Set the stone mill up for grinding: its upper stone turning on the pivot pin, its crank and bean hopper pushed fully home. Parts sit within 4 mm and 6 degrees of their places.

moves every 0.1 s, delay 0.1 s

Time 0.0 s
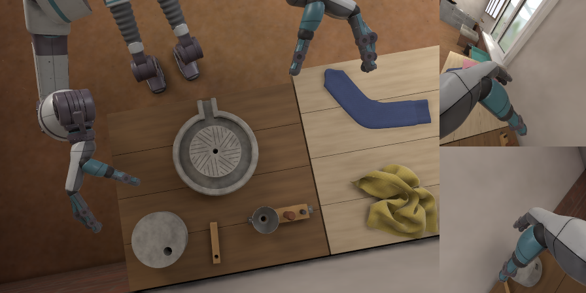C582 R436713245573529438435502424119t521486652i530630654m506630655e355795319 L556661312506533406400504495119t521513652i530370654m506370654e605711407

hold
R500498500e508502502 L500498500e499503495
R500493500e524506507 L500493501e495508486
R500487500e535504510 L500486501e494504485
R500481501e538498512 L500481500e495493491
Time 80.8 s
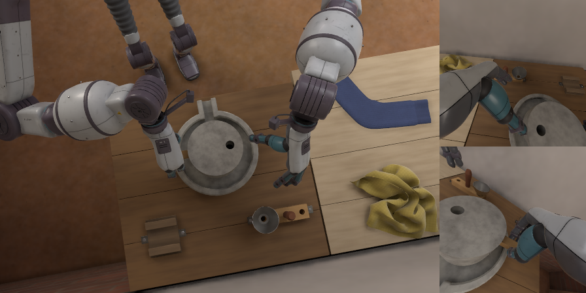C582 R469747277500600501517501402016t520539653i531575654m505575654e357735305 L533733272448585496449472581119t522514651i530370653m506370655e584717400

hold
hold
hold
hold
hold
hold
Rt507528490
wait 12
Rt508528490
hold
hold
R501499501t507524492i498483494m501491496 L501501496500502496500t500493502i500504501m500501500
R500499500t503510498i499493498m500496499 L500502492501505491500t500489502i500507501m500505500e499491485
R500500500t499500500i501500500m499500500 L500503487501507487500t500487501i500509501m500508500
R500500500t500499500i501500500m500501500 L500503485501508484500t500488500i500509500m500510500
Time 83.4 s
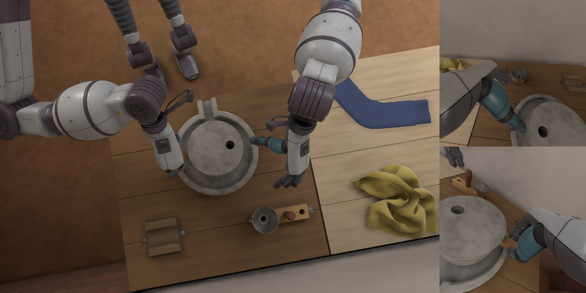C582 R469747277500600501518501402016t521538653i530575654m506575654e356735305 L533733271451587497450474583118t522510653i530373654m506370655e584715397

Ri501501500m500501500 L499505483501509482500t499489500i500510500m500510500
R500497500t500500499m500501500 L499505481502509482500t499490500i500510500m500510500
R500487500t500499500i500502500m500502500e501493494 L499506479502509482500t500489500i500510500m500510500
R498476499t501495499i500506499m500507499 L500506478501509482500t500489500i500510500m500511500
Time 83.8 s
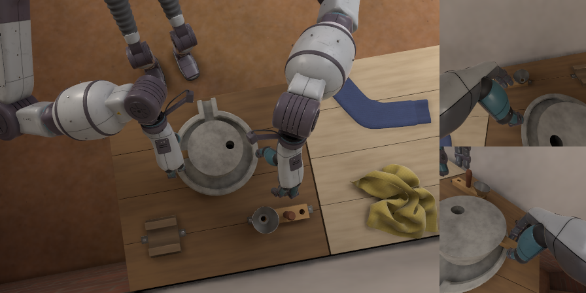C582 R469747277500600501518501402021t520536653i531577655m505577655e356735305 L534735264475597505456484588086t521492653i529388655m506385654e582711386

R488473496502499499500t501492500i499510499m501510499 L499506477501510482500t500491500i500511500m500511500
R477478493503497498500t501490500i499511500m500511500 L500508477501509482500t500498500i500510500m500511500
R463486487504496496500t500490500i499511500m500510500 L499508476501509482500t500499500i500505500m500505500
R453495484505496495500t500490500i500510500m500510500e441486515 L498508477501509482500t500498500i500503500m500505500
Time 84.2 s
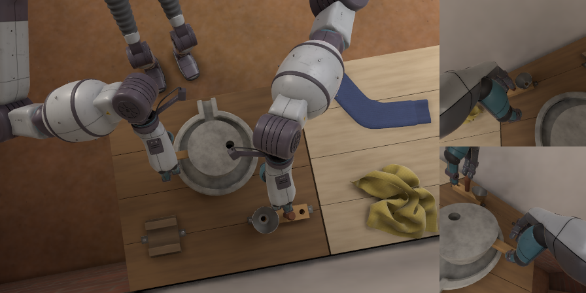C582 R465737276502600503520503402038t521528653i530587654m506587654e353730302 L536738254501600509465492593061t521482653i529402655m506399655e577708375

R448501483505496496500t500491500i500509500m500509500 L498508477501510482500t500501500m500501500
R447500484505496496500 L499508478500510482500t500495499i500505499m500503499e489490479
R448500484505496496500 L500508479500509482500t500499500i501500500m500501500
R448500483504496496500 L501508481500509482500t500497500i500501500m500501500
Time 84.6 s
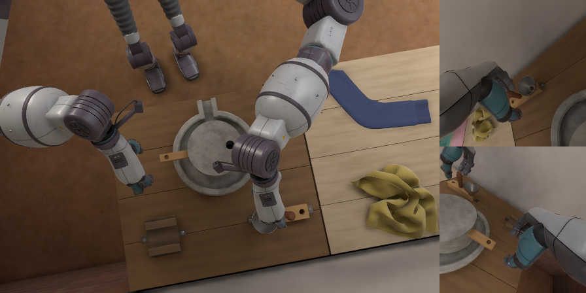C582 R444736269507599510526508404061t521517653i530598654m506598654e328724310 L536742244528596509477497597056t521481653i529405654m506403654e572704365

R449501483504496496500 L499508482501509482500t500501500i500498500
R449500483504496496500 L500508484501509482500i500499500
R451500484505496496500 L503512486501509484500t500501500
R455500486505496496500e460464524 L508516489501508486500
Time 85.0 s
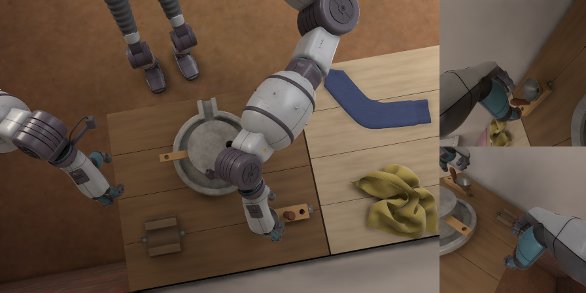C582 R424736263511598517532512406062t521517653i530599654m506599654e306712321 L537744237552585506490500599055t521480653i530405654m506404654e567702358

R465500489504497496500e470469519 L512519493500505491500
R475500491503498497500e479477514 L514519497500502496500
R487501495 L511512500500501499500
L504505500
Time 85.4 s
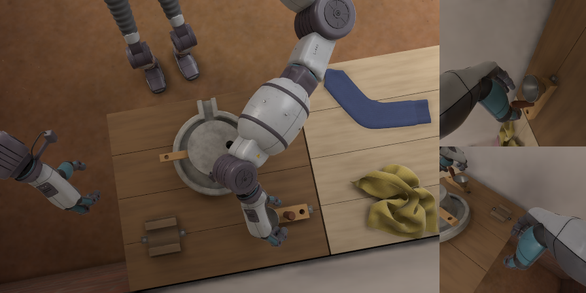C582 R408736258515596523538516409062t521516653i530599654m506599654e293700329 L542751233564577502497500600056t521480653i530405654m506404654e566703357

hold
hold
hold
hold
